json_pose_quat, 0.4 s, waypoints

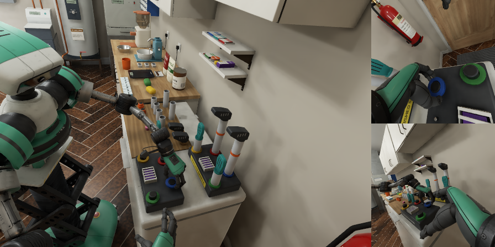R 516 -286 178, -35 82 -45, 71 55 45, 96, tips 15 -12 123, 21 106 124, 4 106 125, -13 107 122, -28 104 102. L 572 -42 93, 0 1 -100, -77 64 0, 49, tips 15 -13 124, 24 -77 125, 6 -77 125, -10 -43 56, -22 -42 51. Base. Camera 551 -627 857, 6 80 -60, 99 2 12
{"right": {"position": [0.516, -0.286, 0.178], "rotation": [0.349, -0.269, -0.807, -0.394], "gripper": 0.096, "thumb": [0.015, -0.012, 0.123], "index": [0.021, 0.106, 0.124], "middle": [0.004, 0.106, 0.125], "ring": [-0.013, 0.107, 0.122], "little": [-0.028, 0.104, 0.102]}, "left": {"position": [0.572, -0.042, 0.093], "rotation": [0.002, -0.426, 0.905, 0.002], "gripper": 0.049, "thumb": [0.015, -0.013, 0.124], "index": [0.024, -0.077, 0.125], "middle": [0.006, -0.077, 0.125], "ring": [-0.010, -0.043, 0.056], "little": [-0.022, -0.042, 0.051]}, "base": [0.000, 0.000, 0.000]}

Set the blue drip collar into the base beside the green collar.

{"left": {"position": [0.573, -0.041, 0.083], "rotation": [0.003, -0.427, 0.904, 0.002], "gripper": 0.034, "thumb": [0.016, -0.028, 0.122], "index": [0.023, -0.070, 0.124], "middle": [0.006, -0.070, 0.123], "ring": [-0.010, -0.042, 0.056], "little": [-0.021, -0.042, 0.051]}}
